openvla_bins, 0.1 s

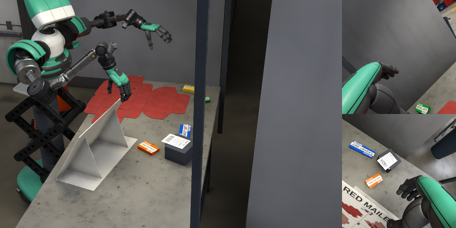R -234 -86 2008, -24 78 58, 92 38 -12, 56, tips 15 11 125, 21 82 125, 4 82 125, -12 83 122, -27 85 109. L -61 -371 2445, 44 86 24, -76 21 61, 96, tips 15 12 123, 21 -106 124, 4 -106 125, -13 -107 122, -28 -104 102. Base. Camera 2071, 0 -85 -52

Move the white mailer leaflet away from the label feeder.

128 128 128 128 128 128 149 128 128 128 128 128 128 128 128 128 128 128 128 128 128 128 128 128 128 128 128 128 255 128 128 128 128 128 128 128 128 128 128 128 128 128 128 128 128 122 123
